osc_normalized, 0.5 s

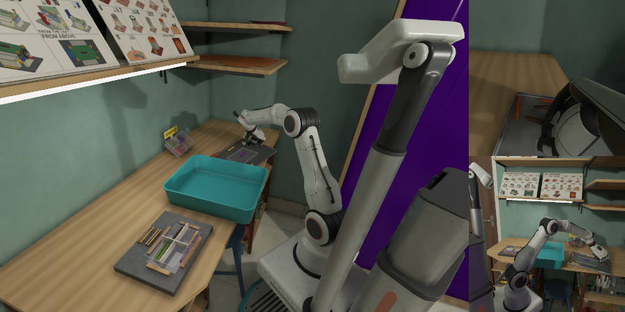R 782 -241 19, 37 6 -93, 3 -100 -5, 0, tips 24 54 154, 26 78 156, 9 61 92, -14 58 82, -30 58 74. Base. Camera -177 585 652, 69 -52 -49, -58 -81 4

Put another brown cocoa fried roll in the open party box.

[-0.252, 0.407, 0.446, -0.003, 0.094, 0.236, 1.00, 0.000, 0.000, 0.000, 0.000, 0.000, 0.000, 0.000, 0.015, -0.013, -0.001, 0.009, -0.004, 0.000, 0.000, 0.000, 0.000, 0.000, 0.000]
